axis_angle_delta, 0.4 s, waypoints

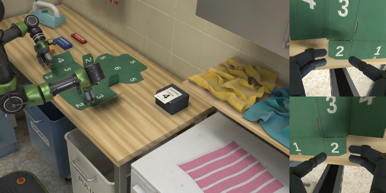R 438 -180 50, 2 21 -98, 2 -98 -21, 45, tips 0 -32 129, 12 30 131, -12 31 131. L 436 160 50, 2 -21 -98, 0 -98 21, 45, tips 0 31 129, 12 -30 131, -12 -31 130. Base. Camera -244 -1383 1102, 53 60 -60, 76 -64 3

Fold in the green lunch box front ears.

right position: -0.4 0.6 -4.6; rotation: -0.91 0.42 -0.02 3.2; gripper: 4.6; thumb: 0.0 0.0 0.0; index: 0.0 0.0 0.0; middle: 0.0 0.1 0.0
left position: -0.3 -0.4 -4.6; rotation: 0.91 0.41 -0.04 3.4; gripper: 4.6; thumb: 0.0 0.0 0.0; index: 0.0 0.0 0.0; middle: 0.0 -0.1 0.0
base: 0.0 0.0 0.0
